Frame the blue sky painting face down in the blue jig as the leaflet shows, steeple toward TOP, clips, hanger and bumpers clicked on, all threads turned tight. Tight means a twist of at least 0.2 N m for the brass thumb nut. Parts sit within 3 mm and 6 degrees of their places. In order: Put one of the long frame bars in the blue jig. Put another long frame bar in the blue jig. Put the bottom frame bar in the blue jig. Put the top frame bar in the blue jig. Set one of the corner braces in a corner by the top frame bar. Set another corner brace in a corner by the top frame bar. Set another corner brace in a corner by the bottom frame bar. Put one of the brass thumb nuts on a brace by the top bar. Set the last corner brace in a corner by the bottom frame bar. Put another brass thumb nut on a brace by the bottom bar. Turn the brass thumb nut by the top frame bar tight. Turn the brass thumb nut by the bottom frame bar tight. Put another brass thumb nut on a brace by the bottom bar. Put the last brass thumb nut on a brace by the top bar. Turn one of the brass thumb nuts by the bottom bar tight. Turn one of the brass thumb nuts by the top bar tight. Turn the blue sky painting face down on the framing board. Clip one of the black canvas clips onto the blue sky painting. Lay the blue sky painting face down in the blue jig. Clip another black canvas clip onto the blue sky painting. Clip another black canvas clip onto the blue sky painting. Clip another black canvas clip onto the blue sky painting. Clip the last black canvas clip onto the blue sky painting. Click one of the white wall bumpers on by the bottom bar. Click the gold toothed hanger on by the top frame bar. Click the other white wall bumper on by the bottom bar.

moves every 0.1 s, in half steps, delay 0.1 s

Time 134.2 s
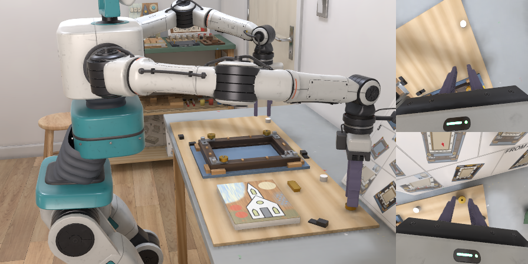C520 R589641502500600499478499403038e520561477 L552629635500600500599500488032e489546671

R500512500 L417500436500508500500
L414500436501508501500
L417500436500510503500e493476499
L417500436499510501500e496476493
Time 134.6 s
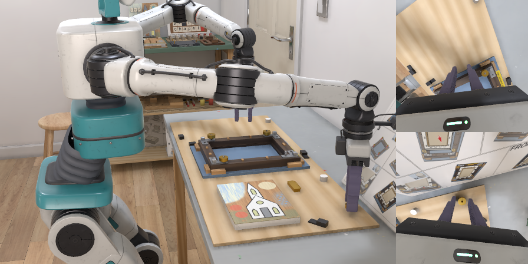C520 R589644502500600499478499403038e520563478 L534629621501600501598499481032e485542675

L418500438499508501500
L421500440499508501500
L434500447499508501500
L446502458500506503500
